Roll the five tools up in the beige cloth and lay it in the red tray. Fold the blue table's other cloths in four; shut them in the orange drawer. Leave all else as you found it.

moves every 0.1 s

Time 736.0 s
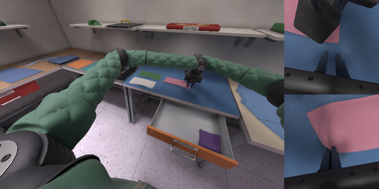C541 R608625439497600501410497542003e638556315 L597614408511597522590499457021e465549390

R500499499500500502500 L501500501499500501500
R500498498500500504500 L503501503498500502500
R501496498500500507500 L506503505498500503500
R501494498500499509500 L506503507497499503500
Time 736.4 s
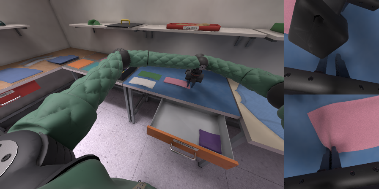C541 R608625438490599501410490542003e639557314 L598616409508598519591501457021e468549389

R501494498500499511500 L506504507496499503500
R500496499500499511500 L506503507496500503500
R500496499500499511500e492513506 L505503507497500504500e522506496
R500496499500499510500e491512507 L504502508497500504500e521504496
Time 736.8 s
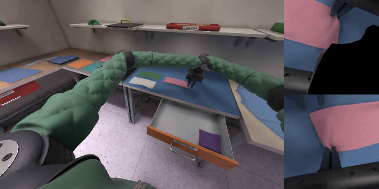C541 R608624438474597501412476541003e641561312 L601618413502599513591504458021e473551388

R500497498500500507500 L504502506497500503500
R499499498500500505500 L503502506497500502500
L502501505497500502500
L501500503
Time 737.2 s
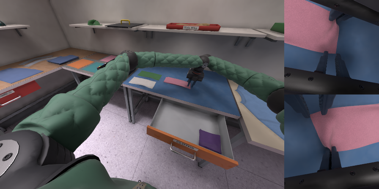C541 R608624438468595500413471541003e641563311 L602619415499600509590505458021e478551387

hold
R499497499 L499498500
hold
hold
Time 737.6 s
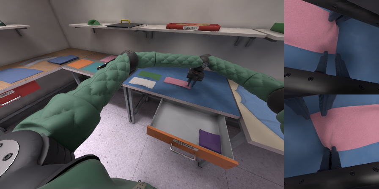C541 R608623438468595500413471541003e642562311 L603619416499600509590505458021e479552387

L500502499
L500505499
L501507499
L501508500
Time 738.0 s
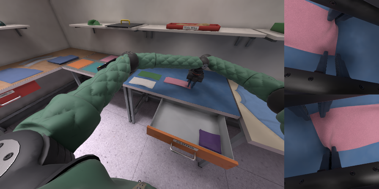C541 R608623438468595500413471541003e642562311 L603622416499600509590505458021e479553387

L501509500
L500508500
L500505499
L500503499
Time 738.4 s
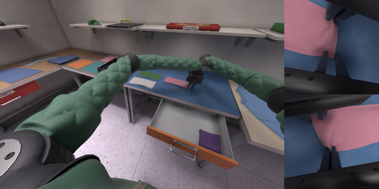C541 R608623438468595500413471541003e642563311 L604625416499600509590505458020e480555387

hold
hold
hold
L500502499500500501496
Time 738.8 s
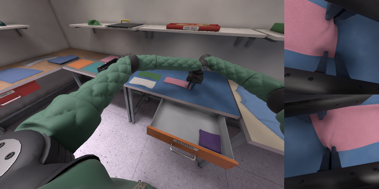C541 R609623438468595500413471541003e642563312 L604625416499600509590505458021e481555387

L499502500
L499502500500500500493
hold
L498502500
hold
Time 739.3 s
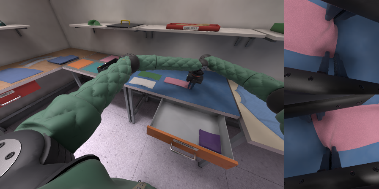C541 R609623438468595500413471541003e641563312 L604625416499600508590505458014e481556387

L498502500501500500496
hold
hold
hold
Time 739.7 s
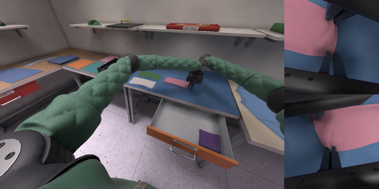C541 R608623438468595500413471541003e641563312 L604625416499600509590505457011e480555387

L498502500500500500497
L497502500
L496502501500499500497
hold
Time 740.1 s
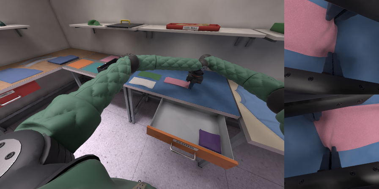C541 R608623438468595500413471541003e641563312 L604625416499600508591504458001e480556387

L496502501500500501500
hold
hold
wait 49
L498498500498500500510
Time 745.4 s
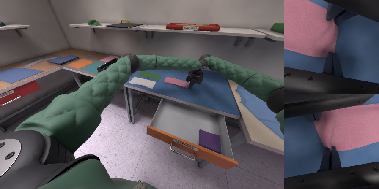C541 R608623438468595500413471541003e641563312 L603625416499600508590505458000e480556387

L499495500496500500524
L499491501
L497489501499500500528e506499498
Re489506508 L495491502
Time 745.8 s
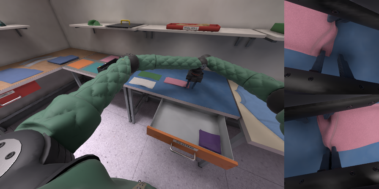C541 R608625438468595500413471541003e641564311 L603624417499600504590503458034e480557386

L494494502e504502499
hold
hold
hold
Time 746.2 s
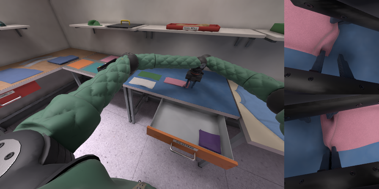C541 R608624438468595500413471541003e641563311 L602623417499600504590503458034e479554387

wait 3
L498498500
hold
hold
L499498499
hold
hold
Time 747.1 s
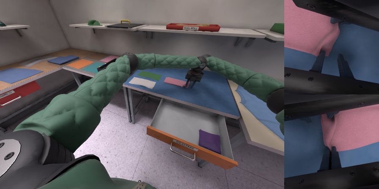C541 R608624438468595500413471541003e642563311 L602623417499600504590503458034e479554387

L497499500
L496499501
L495500501
L495501501
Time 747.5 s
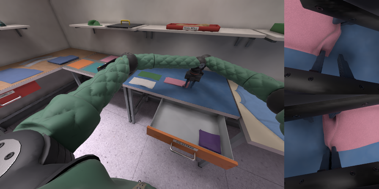C541 R608624438468595500413471541003e642563311 L600623418499600504590503458034e478555387

L495504501
L497505500
L498505500
L499504499
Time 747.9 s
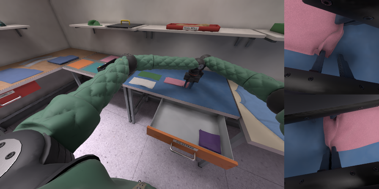C541 R608624438468595500413471541003e642563311 L599626418499600504590503458034e477556387

L499503499
L499502499
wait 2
L500502499500500500496
L501502498500500500492
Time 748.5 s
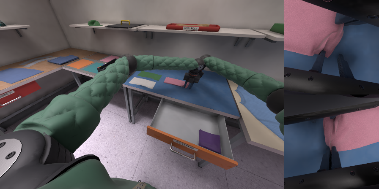C541 R609624438468595500413471541003e642563312 L600626419499600505590503457034e477557387

L502502498
L502502498500500500491
L503502498
L503502497500500500495
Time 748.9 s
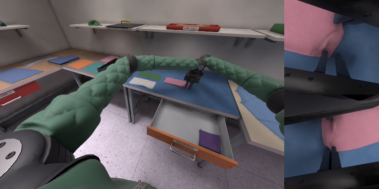C541 R609624438468595500413471541003e642563312 L600626418498600505590504458022e478557387

L503502497
L502502497500500499495
L502502497
L502502497499500499495
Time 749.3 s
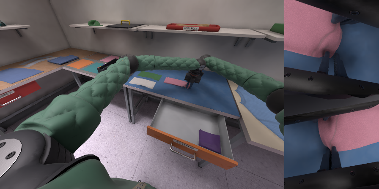C541 R609624438468595500413471541003e642563312 L601626418498600505591504458014e479557387

L503502497
L502502497500500499497
L503502497
L502502497
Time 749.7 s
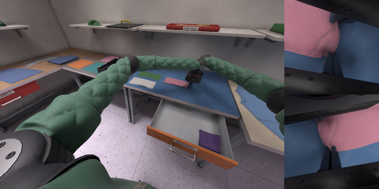C541 R609624438468595500413471541003e642563312 L602626417498600505591504458000e480557387

L502502497
L502502497
L502502497
hold
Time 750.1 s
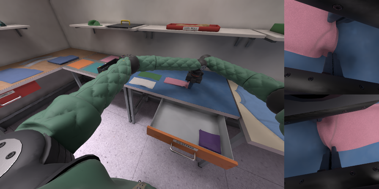C541 R609624438468595500413471541003e642563312 L603626417498600505591504458001e481557387

hold
L503501497
L506501496
L507501495
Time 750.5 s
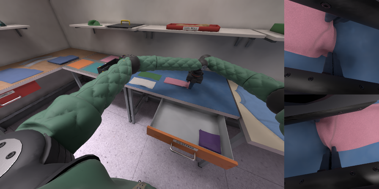C541 R609624438468595500413471541003e642563312 L605626416498600505591504458000e482557386

L507500494
L505497495
L503493497499500500512e511501497
L500486499
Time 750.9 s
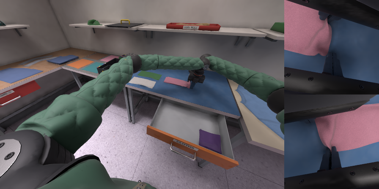C541 R608622438468595500413471541003e642561311 L606623415498600504591504458008e484554386

L497481500500500500530
L491482502
L486489504500500500506
L487495505
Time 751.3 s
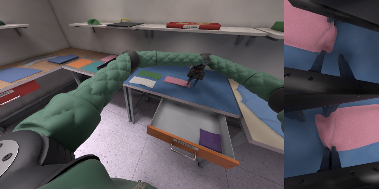C541 R608621438468595501413471541003e642562311 L603617417498600504591504458036e481551387

L491498503
L495499501
hold
R499498499
hold
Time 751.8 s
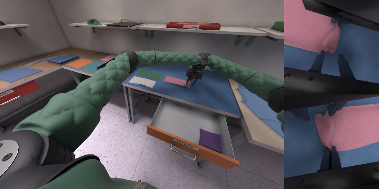C541 R608621438468595500413471541003e642562311 L601617417498600504590504458036e479551387

hold
L497499501500500499500
L495499502500500498500
L494500503499500498500
L494501503499500498500
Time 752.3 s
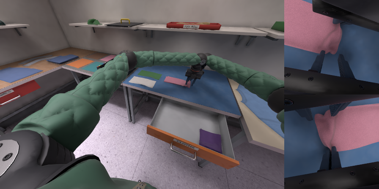C541 R608621438468595500413471541003e642562311 L600617418500600504591502458036e476552387

L495504502499500498500
L496507501
L498509500
L499509499
